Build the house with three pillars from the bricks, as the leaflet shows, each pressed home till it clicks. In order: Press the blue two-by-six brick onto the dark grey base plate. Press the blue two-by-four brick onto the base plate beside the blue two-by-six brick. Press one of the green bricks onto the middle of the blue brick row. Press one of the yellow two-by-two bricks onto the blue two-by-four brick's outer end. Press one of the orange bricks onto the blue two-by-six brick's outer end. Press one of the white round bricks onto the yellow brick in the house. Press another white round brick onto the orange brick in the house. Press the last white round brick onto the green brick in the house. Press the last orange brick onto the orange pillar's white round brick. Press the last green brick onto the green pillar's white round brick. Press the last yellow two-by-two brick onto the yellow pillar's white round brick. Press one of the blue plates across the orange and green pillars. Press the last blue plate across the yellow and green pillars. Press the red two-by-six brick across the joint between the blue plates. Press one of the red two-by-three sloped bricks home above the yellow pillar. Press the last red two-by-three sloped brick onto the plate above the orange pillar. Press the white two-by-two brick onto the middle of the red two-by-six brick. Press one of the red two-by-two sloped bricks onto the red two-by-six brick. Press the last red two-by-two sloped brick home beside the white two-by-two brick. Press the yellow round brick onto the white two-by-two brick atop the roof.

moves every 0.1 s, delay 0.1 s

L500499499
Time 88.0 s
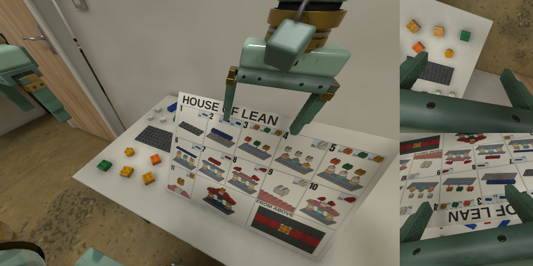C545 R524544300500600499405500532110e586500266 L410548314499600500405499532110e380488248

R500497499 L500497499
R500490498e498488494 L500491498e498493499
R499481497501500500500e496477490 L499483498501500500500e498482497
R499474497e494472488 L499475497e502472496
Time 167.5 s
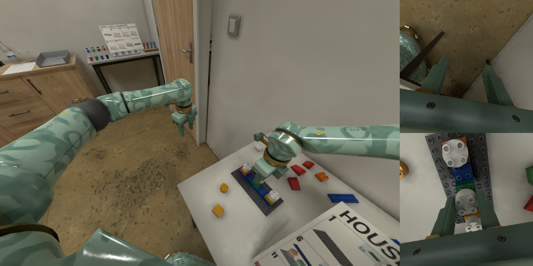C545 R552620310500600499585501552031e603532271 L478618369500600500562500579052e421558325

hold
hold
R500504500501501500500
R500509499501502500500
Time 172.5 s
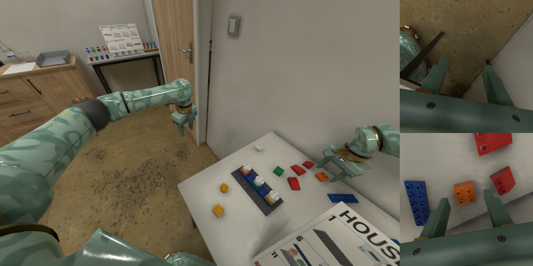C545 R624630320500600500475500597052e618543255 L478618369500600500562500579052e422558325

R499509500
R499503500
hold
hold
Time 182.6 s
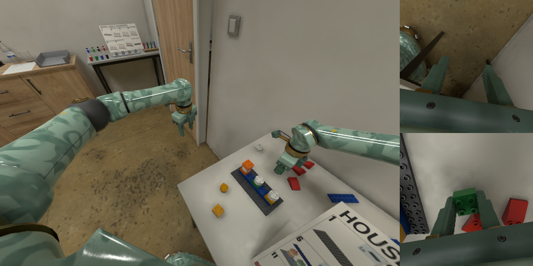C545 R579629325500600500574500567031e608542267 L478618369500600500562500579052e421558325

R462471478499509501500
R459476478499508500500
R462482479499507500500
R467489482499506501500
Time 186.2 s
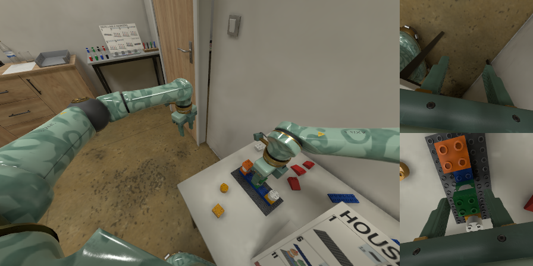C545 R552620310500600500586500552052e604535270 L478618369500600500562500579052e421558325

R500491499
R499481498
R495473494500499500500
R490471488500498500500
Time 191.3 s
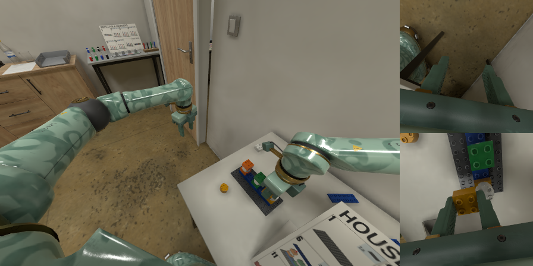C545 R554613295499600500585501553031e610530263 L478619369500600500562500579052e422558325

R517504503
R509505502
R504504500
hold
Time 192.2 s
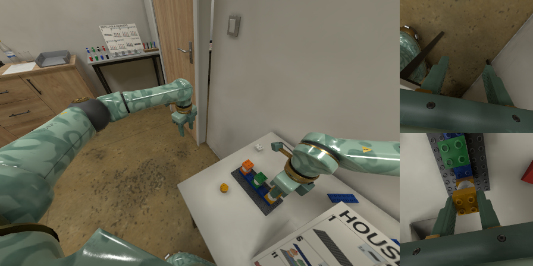C545 R560617296500600499586500551031e614531259 L478618369500600500562500579052e422558325

R500504500
R500502500
R499502499
R500502499
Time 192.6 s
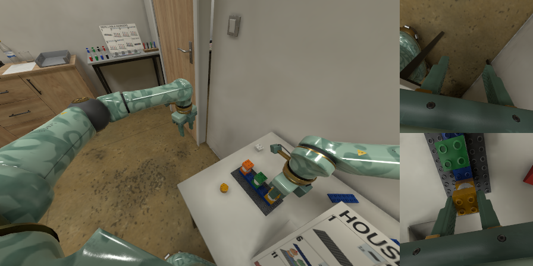C545 R560619296500600500586500551031e614532260 L478618369500600500562500579052e422558325

R500503499
R500505499
R500507499
R500507499
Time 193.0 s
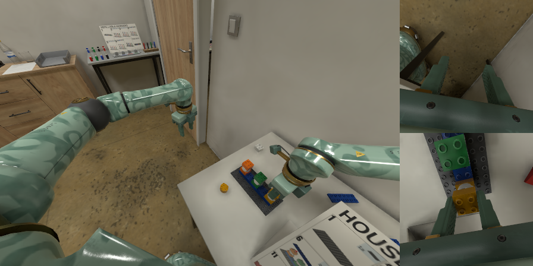C545 R560620297500600500586500551031e614533260 L478618369500600500562500579052e422558325

R500505499
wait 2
R500502499
R500500499
R500499499
R500499499500500500521
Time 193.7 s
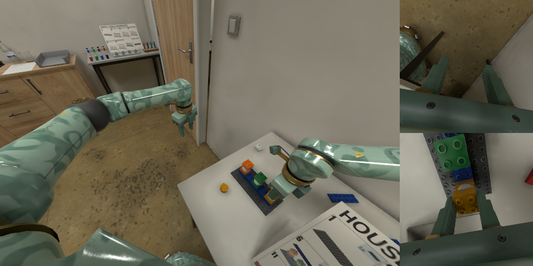C545 R560620296500600500586500551031e614533260 L478619369500600500562500579052e422558325

hold
hold
hold
R499500500
hold
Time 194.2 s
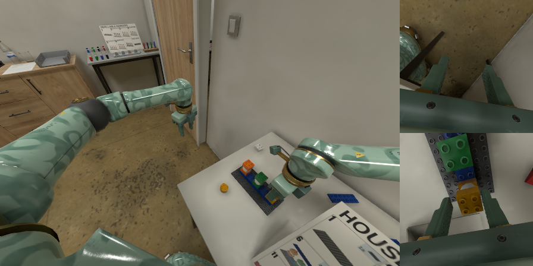C545 R560620296500600500586500551052e614533260 L478618369500600500562500579052e422558325

hold
hold
R501490499500499500500e500491498
R502479500500498500500
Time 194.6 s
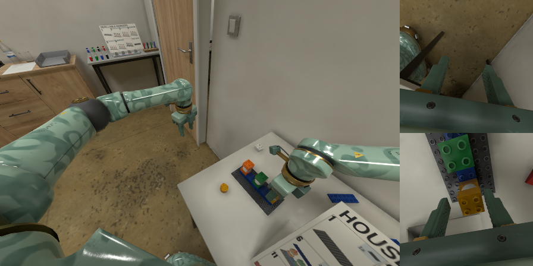C545 R560620296500600500586500552052e614533260 L478618369500600500562500579052e422558325

R506469500500495500500
R512464500500492500500
R523462500500489500500
R533464501499487500500
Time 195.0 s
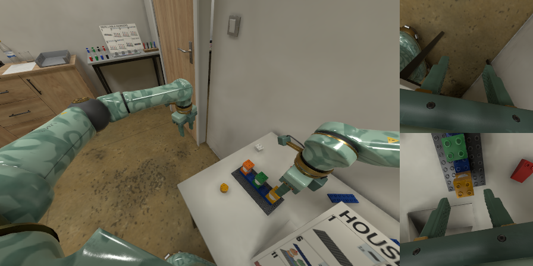C545 R564606296500600500581500559052e616525255 L478619369500600500562500579052e422558325

R542472501499486500500
R548481501500485499500
R552489501500484499500
R552495501499483499500e512508475
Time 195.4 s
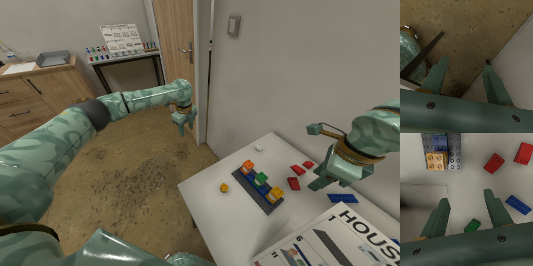C545 R585595297499600500564500577052e623520239 L478619369500600500562500579052e422558325

R553501501499483499500e511512478
R553506501500483499500e510516481
R553510501500482499500
R551515501500482499500
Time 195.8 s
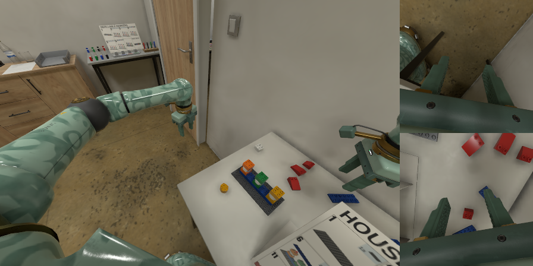C545 R607597298499600500541500591052e627525230 L478618369500600500562500579052e421558325

R547522501500483499500e504516495 Le501500500
R544529500500484499500e504520498
R537537500500485498500e502520503
R529542500500486498500e500517508
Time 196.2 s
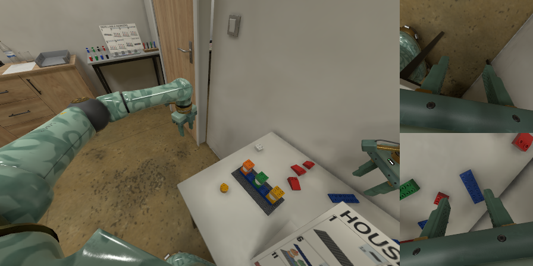C545 R624606298499600500521500598052e628530229 L478618368500600500562500579052e421558325

R519542500500488499500
R511540499500490499500
R506533500501493499500
R502524500501495500500
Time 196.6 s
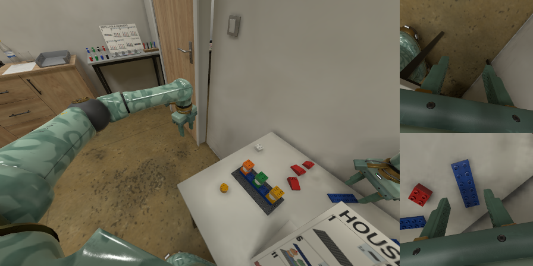C545 R631624299500600499504501600052e628538233 L478618369500600500562500579052e422558325

R500512500
hold
hold
hold
R499507499
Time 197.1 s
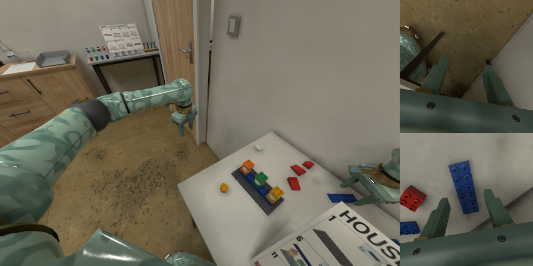C545 R632628299500600500501500600052e628541234 L478618369500600500562500579052e422558325

R499513499
R499516499
R500515499
R500512499
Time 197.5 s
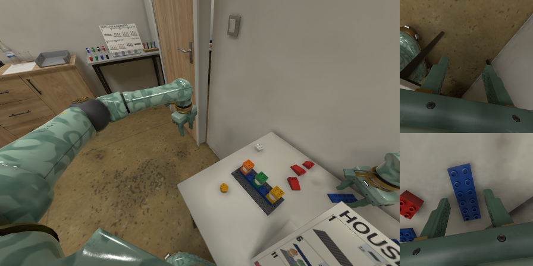C545 R632635299500600500501500600052e627544236 L478618369500600500562500579052e421558325

R499507499
hold
R500501499
R500500499500500500460
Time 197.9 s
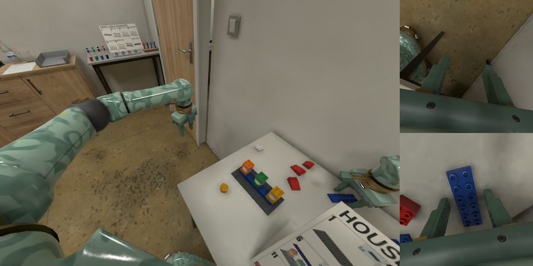C545 R631637299500600500501500600052e627545236 L478618369500600500562500579052e422558325

R500500499500500500460
R500499500500500500462
hold
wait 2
R496491500
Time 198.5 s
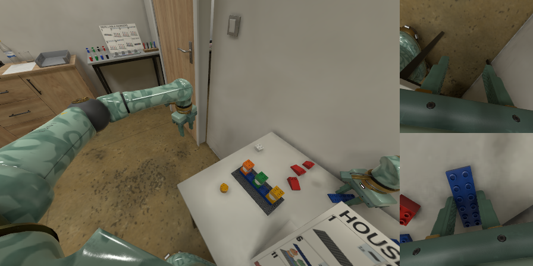C545 R632637299500600500501500600031e627545236 L478618369500600500562500579052e422558325

R491482502500502500500
R482477505500505500500
R472476507500509500500
R462477509500512500500
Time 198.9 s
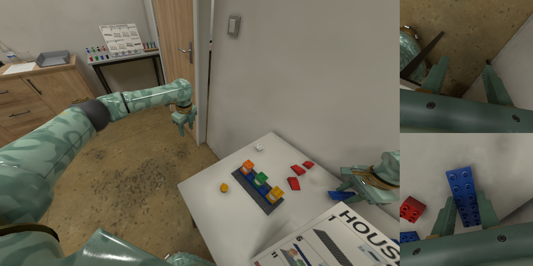C545 R626630300500600500507500600031e627541236 L478618369500600500562500579052e421558325

R455479511500515500500
R451481513500516500500
R452484513500517501500e491490521
R453486512500518501500e490491522
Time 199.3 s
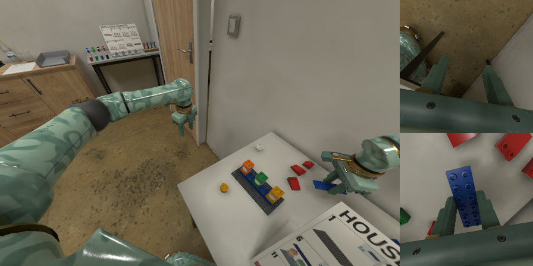C545 R607621305501600500528500596031e625537242 L478618369500600500562500579052e422558325

R453487512500518501500
R454489511500517500500
R454489512500517500500
R453489511500518501500
